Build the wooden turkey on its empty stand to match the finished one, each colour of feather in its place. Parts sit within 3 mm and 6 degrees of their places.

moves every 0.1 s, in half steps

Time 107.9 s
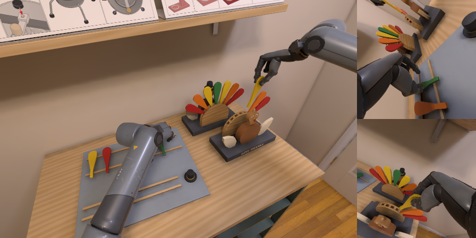C540 R573583398473596496461493592003t516534623i524553625m506554624r487542557e640555300 L477633371486590541418513444016t516476623i526431625m506456575r487460566e450605253

R504522501 L498522502493494496500
R495518497i499490496r500501500 L498514500496496497500
R496510497 L498506500498498498500
L500502500
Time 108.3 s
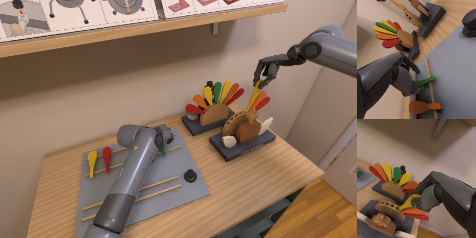C540 R573586397473596496460493592003t516534623i524553625m506554624r486543556e640556300 L476635371487591538420513442016t516476623i526431625m506456575r487460566e451605254

hold
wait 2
R498502500 L498502500t501499500i500502499
R494504501498502502500 L496506501t501494499i500508498m500500499r500500499
R492508500496504501500 L494508501t500499500i500502500m500500501r500500501
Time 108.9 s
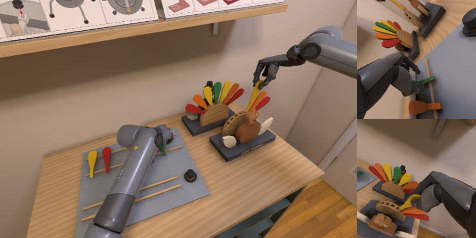C540 R572587397473596495461494592003t516534623i524553625m506554624r486543556e640557300 L476636371487591538420513442014t517475623i525433624m506456574r487460566e451605254

R492508500496506501500 L493508503t500494499i499506499m500500499r500500499
R494508501 L493508503498502500500t499501501i500497501m500500501r500500501
R496510499498502500500e500494500 L496506501t500501501
R496510497e500498500 L496508501t500503501
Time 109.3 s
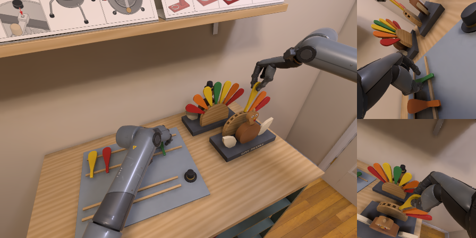C540 R571589397472596494464496593003t516534623i524553625m506554624r486543556e639557301 L475638372487592538419512442011t517473623i525434625m506456575r487460566e451604254

R496510497e500502500 L498510500
R496510499 L500508500
R498512500 L500506500
R498512498 L500508498
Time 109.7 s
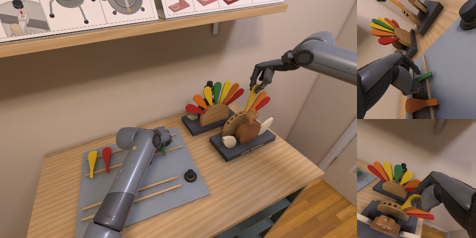C540 R570591397472596493464496593003t516534623i524553625m506554624r486543556e639557301 L475640372487592538419512442013t517475624i525433625m506456575r487460567e451604254

R496510497 L500508498
R496508497 L500506500
R496510499m500496499
R496512499
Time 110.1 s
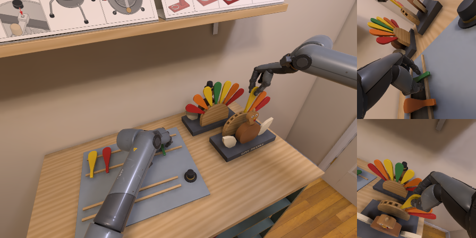C540 R569594397473596494464496593003t516534623i524553625m506554624r486543556e639558301 L475641372487592538419512442013t517475624i525433625m506456575r487460567e451605254

R496510497
R496510497
R498508498
R498506498
